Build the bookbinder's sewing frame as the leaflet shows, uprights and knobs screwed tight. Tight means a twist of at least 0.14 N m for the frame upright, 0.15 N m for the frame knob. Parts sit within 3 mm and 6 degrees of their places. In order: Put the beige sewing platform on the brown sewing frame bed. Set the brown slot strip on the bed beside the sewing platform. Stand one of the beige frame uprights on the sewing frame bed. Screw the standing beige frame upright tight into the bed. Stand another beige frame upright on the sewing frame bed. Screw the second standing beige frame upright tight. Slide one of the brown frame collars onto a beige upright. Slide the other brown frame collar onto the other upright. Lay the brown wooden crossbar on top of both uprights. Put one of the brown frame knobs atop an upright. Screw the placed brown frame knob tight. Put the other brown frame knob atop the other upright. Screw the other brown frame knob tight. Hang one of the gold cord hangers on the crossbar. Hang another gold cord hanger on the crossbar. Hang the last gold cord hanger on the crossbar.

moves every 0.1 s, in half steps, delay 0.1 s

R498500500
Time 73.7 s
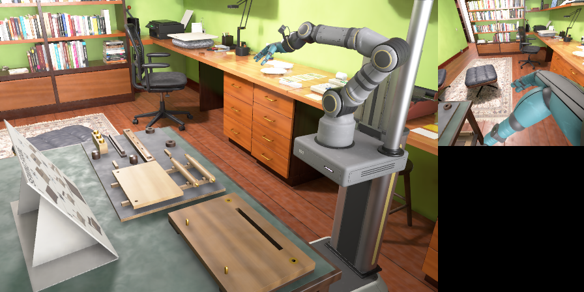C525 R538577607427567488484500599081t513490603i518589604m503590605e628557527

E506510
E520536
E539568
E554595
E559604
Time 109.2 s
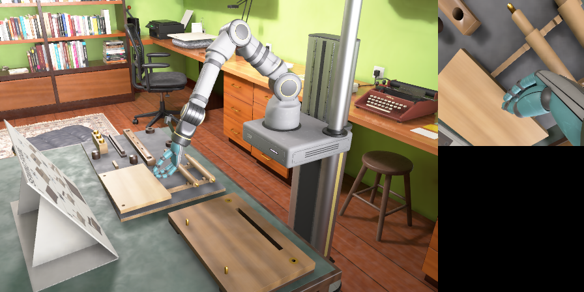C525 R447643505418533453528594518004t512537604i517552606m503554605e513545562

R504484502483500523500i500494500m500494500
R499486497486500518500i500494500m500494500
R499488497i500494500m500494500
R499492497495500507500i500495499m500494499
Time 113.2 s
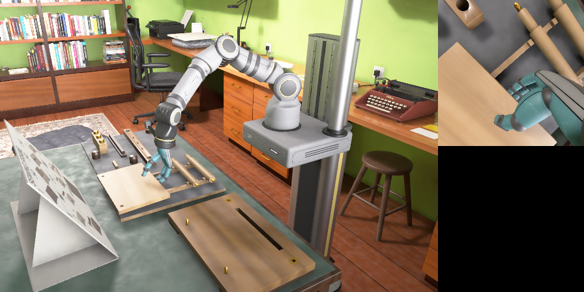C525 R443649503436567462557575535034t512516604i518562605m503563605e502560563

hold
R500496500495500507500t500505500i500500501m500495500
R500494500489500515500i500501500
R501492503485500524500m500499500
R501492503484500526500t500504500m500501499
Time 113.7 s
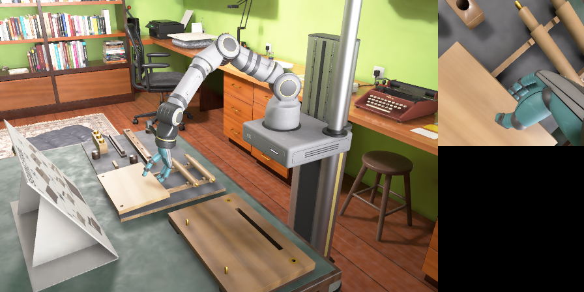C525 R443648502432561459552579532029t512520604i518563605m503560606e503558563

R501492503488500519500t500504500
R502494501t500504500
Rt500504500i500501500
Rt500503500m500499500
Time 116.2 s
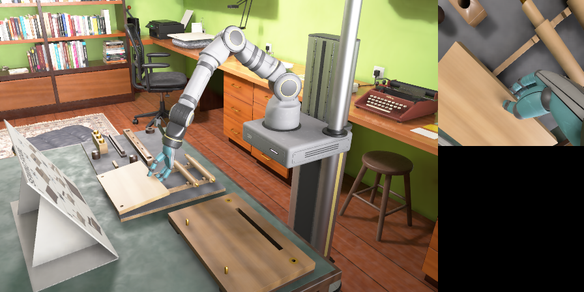C525 R442646503423544454537590523006t514541601i519560605m504560604e509550560

R515502506490498518500e523482482
R509494504488498517500e478510556
R503482503483500523500e451528601
R492466499477500533500e452534605
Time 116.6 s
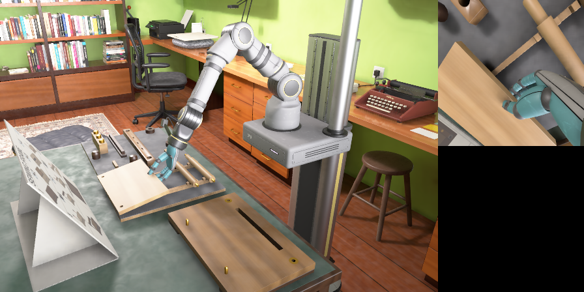C525 R444646503419534451528594519006t514541602i517559605m503560604e512548558

R491458496472500538500
R493460495472500540500
R497462497474500539500t504526483i500481494m500491498
R499462497475500537500
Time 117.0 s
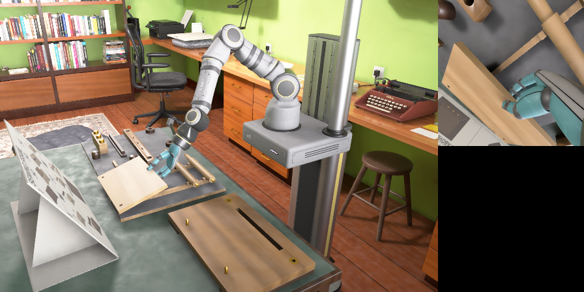C525 R443640503415511449509599506006t514540602i517559604m503558604e504554575

R501466498479498532500t503527482
R501474498484498526500
R501482498488498519500
hold
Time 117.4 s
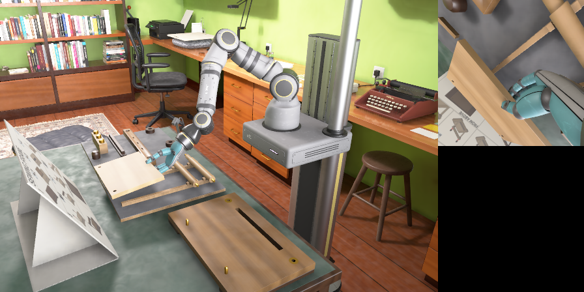C525 R443635503414494449495600497006t514540602i517559604m503558604e503558579

R500494500
R499496502498500504500
hold
hold
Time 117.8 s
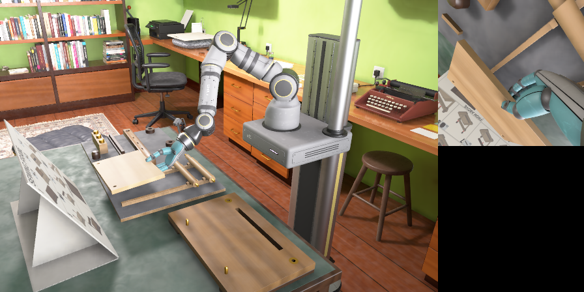C525 R443634502415488448490599494006t514540602i517559604m503558604e502559580

Rt502528481
hold
R500496500
R501482498
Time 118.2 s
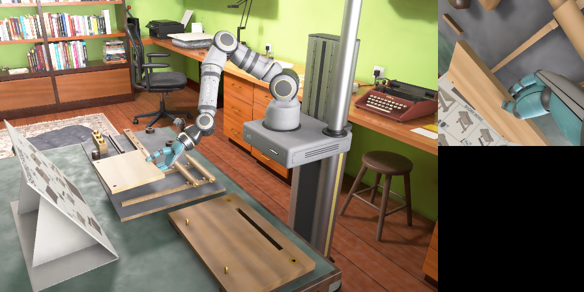C525 R443634503415488448490599494006t514540602i517559604m503558604e502559580

R504464495
R521448483500500500500
R540442467
R564446447503500499500e529456464
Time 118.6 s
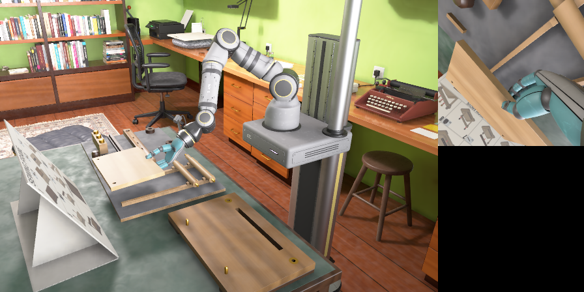C525 R443630502415488449490599494006t514540602i517559604m503558604e504556580

R581456435
R592466425504500500500
R595472422504500500500
R599480419505500498500
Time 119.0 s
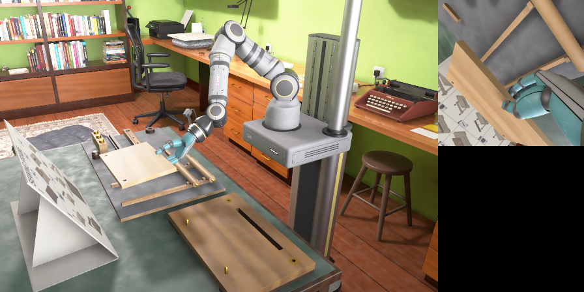C525 R454623493415490448491599495006t514540602i517559604m503558604e508549574

R599484419505500498500t502527482m501492497e513498431
R600488417505500498500e509506430
R599492419505500498500e507514429
R599494419506500496500e509518423
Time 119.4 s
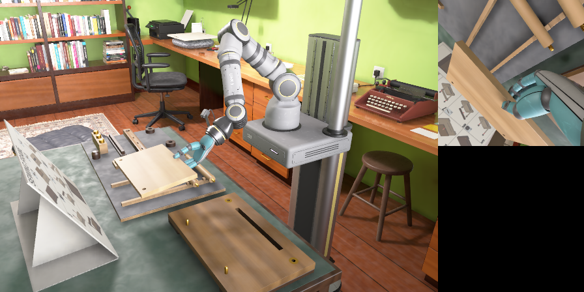C525 R469620480415493448492600499006t514540602i517559604m503559604e510548563

R599496419e510522422
R601500420505500498500e515526417
R601504420505498498500e518532414
R601508420e523536412
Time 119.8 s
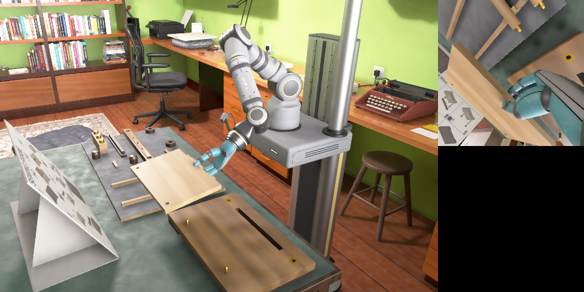C525 R486620466415497448494600503007t513540602i517559604m504559604e512552548

R599510419505498498500e530542413
R599514419e537546411
R598520421505500498500e543550412
R594528425e547554413
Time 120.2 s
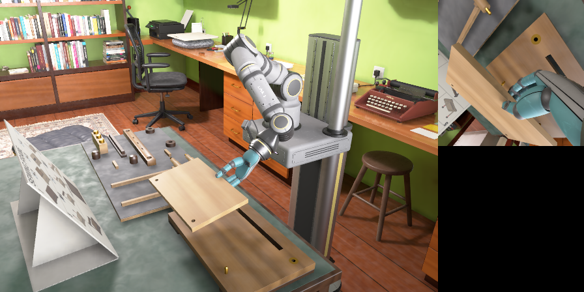C525 R502622453415499448496600506007t513540602i517559604m504559604e517559534

R587536431503500499500e550556421
R570542445
R550548461
R529546478500498500500
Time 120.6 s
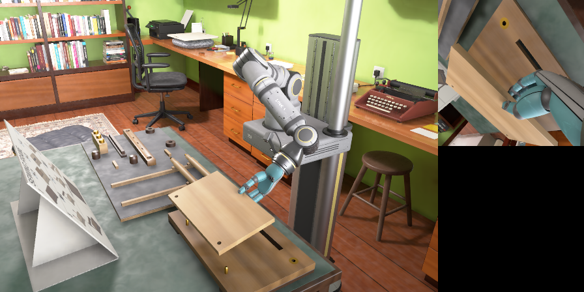C525 R515628442415501448497600508007t513540602i517559604m504559604e524567523

R514544489
R505530498
R500518500
hold
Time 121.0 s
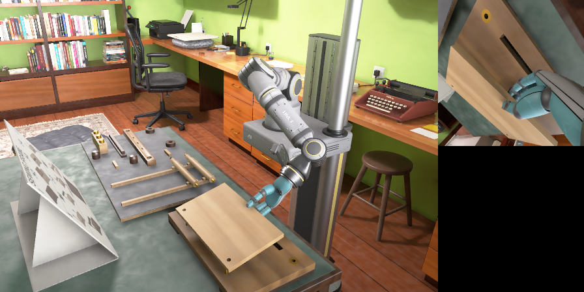C525 R517635440415502447497600508007t513540602i517559604m504559604e526571521

hold
hold
R499498502
hold
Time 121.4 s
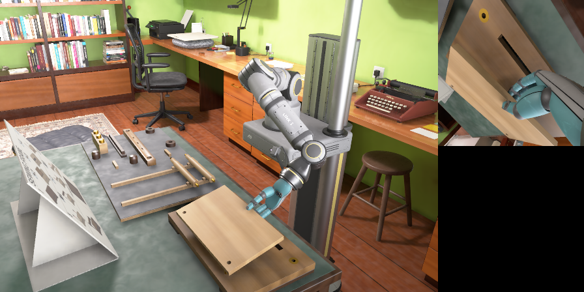C525 R517635440415502447497600508007t513540602i517559604m504559604e526571520

hold
R499498502498502499500
hold
R501498503496504498500
R501498503496506500500
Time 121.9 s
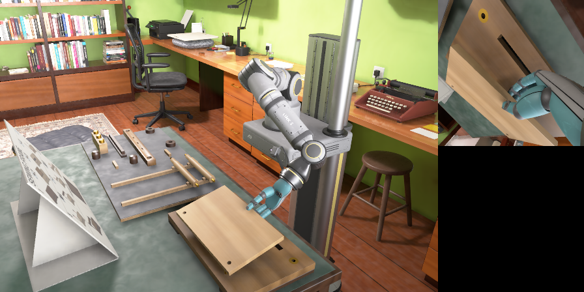C525 R517636440415502448498600508007t513540602i517559604m504559604e526571520

R501498503494506499500
R500498504494508499500
R498498504493506497500
R498498504493506497500
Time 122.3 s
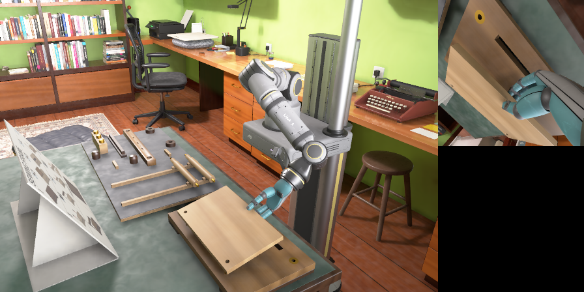C525 R518636440413502451499600505007t513540602i517559604m504559604e526572520

R499500502495506498500
hold
hold
hold
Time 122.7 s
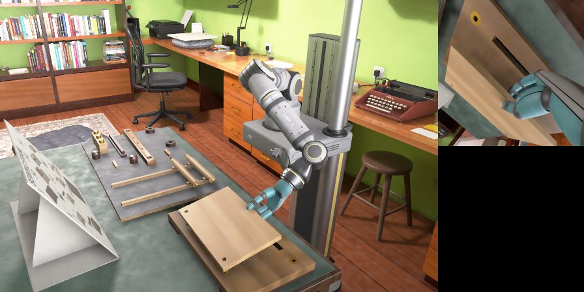C525 R518636441412502453501600503007t513540602i517559604m504559604e527572520

R499496502497500501500
hold
hold
hold
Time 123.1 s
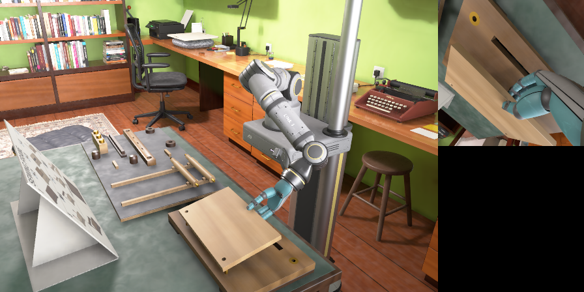C525 R518636441412502453501600502007t513540602i517559604m504559604e526572520

R498500504
R498502504500498500500
R497504503497496501500
R497506501
R497508501
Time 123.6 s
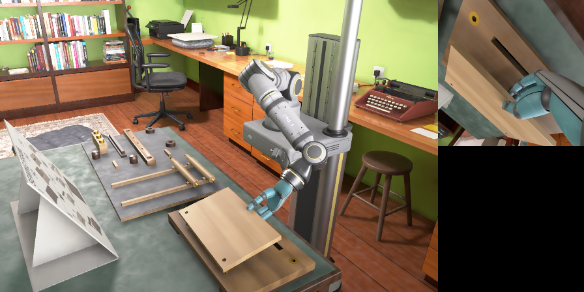C525 R517637441412502452501600502007t513540602i517559604m504559604e526572520

R499514502e495514498
R501516503499498502500
R501516503
R499512502
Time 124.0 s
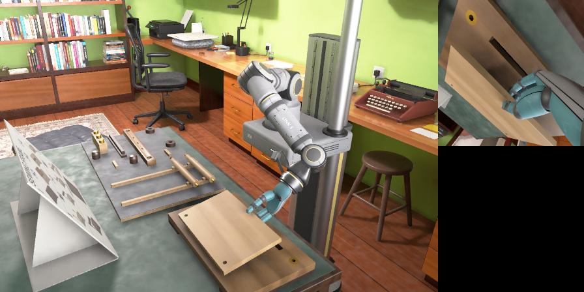C525 R517639441413501451501600501007t513540602i517559604m504559604e525574520

hold
R499502502
hold
hold
hold
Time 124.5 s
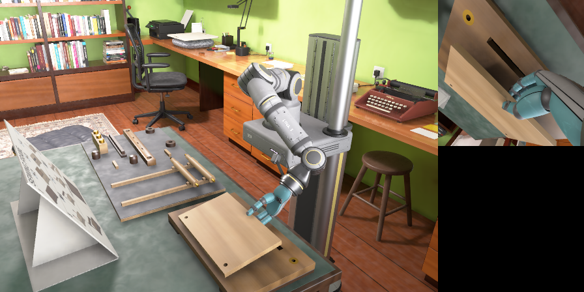C525 R518640441413501451500600501007t513540602i517559604m504559604e525574519

R499498502503500493500t501522487i500486496m500494499
R499496502507500484500t500508497i500495499m500498500
R499496502514498473500t500499500i500501500m500501500
R498496504517498466500t500499500
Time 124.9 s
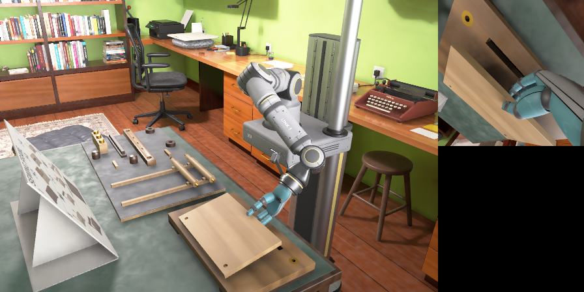C525 R518640441413508451507600505009t513539603i517560604m503560604e524574520

R497500501521498461500t500498500i500502500m500502500
R496504500523498458500t500500499i500499500m500499500
R495506498523498458500t500497500i500502500m500502500e475518513
R491506496524500456500t500489501i500505500m500505500
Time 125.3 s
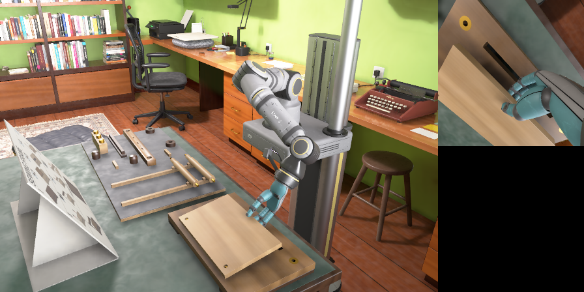C525 R517642441418532453527595516012t513537602i517562605m503562604e521574523

R491506496524500456500t500484502i500506501m500506501
R489508495523500458500t500486502i500505501m500505501
R492508499521500461500t500491501i500503501m500503501
R496510500518500469500t500495500m500502500
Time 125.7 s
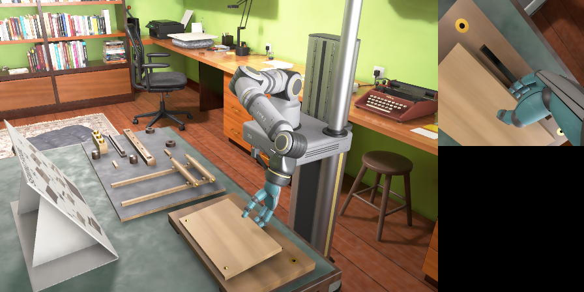C525 R516644440428555458548583527034t513522605i517569606m503568606e518578523

R504510506514500478500i500499500
R513506510i500497500
R520492513506500492500t500499500i500497500
R522476514503500493500
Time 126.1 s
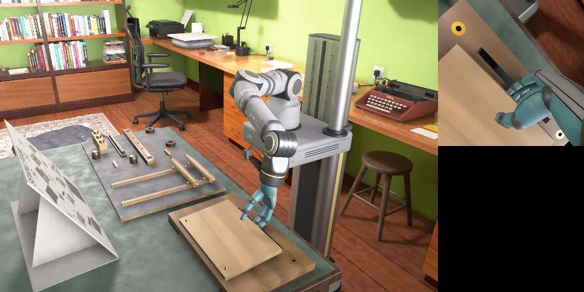C525 R518645441434564462556576532034t513520604i517567606m503565605e519580523

R520456513504500491500i500498499m500505500
R513444510505500489500m500501500e498484505
R506452507i500497500m500497500
R502468505504500495500i500497500m500495500
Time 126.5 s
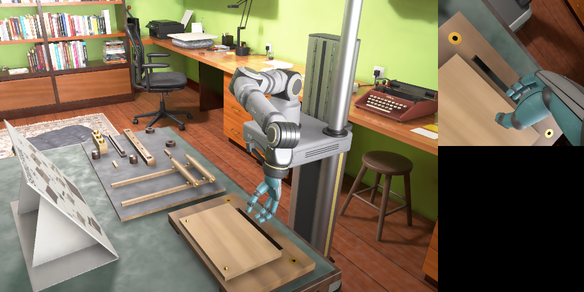C525 R521638442437569463560573534035t512519604i517564605m503569605e518577524

Ri500496500m500494500
Ri500496500m500495500
Rm500495500
Rm500496500
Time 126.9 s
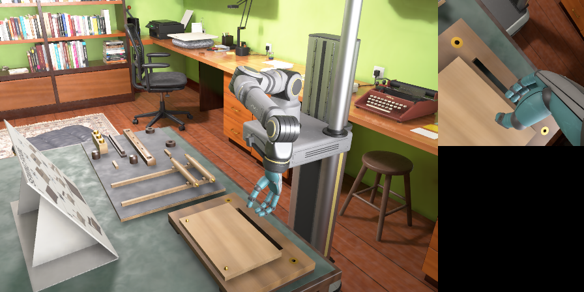C525 R521637443438569464560572535029t512519604i517560605m503562605e518577524

hold
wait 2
Rt500497501i500505501m500497498
Rt500488502i499514502m500486489
Rt500478500i497523500m501478474
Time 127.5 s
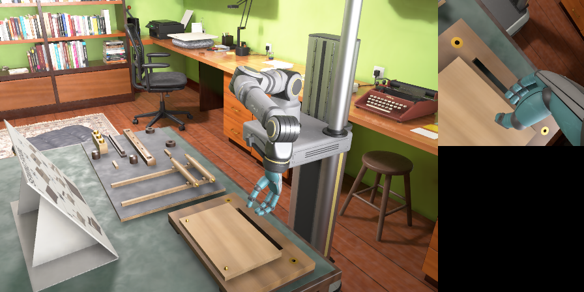C525 R521637443438569464560572535030t512517605i517562606m503558604e518577524

Rt501475498i496524497m502481466
Rt501481497m501491473
Rt500489498m501498483
hold
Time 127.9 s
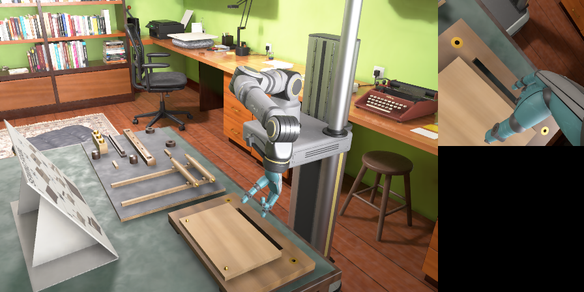C525 R521637443438569464560572535059t513491604i513588604m505536567e518577524

Rm500500496
hold
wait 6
R477496523500510496500t500501500i499497501
R452492545501522494500t500507502i499488502
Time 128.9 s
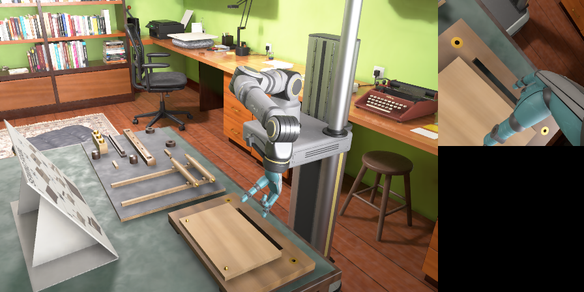C525 R521637443438569464560572535061t512489603i513589604m505536563e518577524

R419490576502540490500t500512501i500483501
R396488599504556486500t500515501i500486501e432484581
R380486614502570481500i500489500e427488592
R374486619501582477500t500510500i500495500e430492600
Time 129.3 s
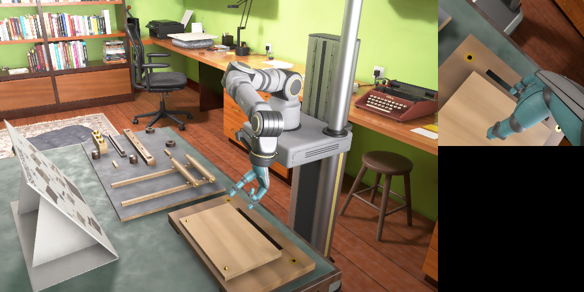C525 R511636452436572475568569525042t513500605i513573605m505536563e512574531

R370486622498592475500t500511500i500496500e438490606
R368488621497600472500t500505500i500495500e446496608
R368488623490608472500t501507499i501490499m500500499e453496617
R367488625486612472500t500499500i500498500e460500622
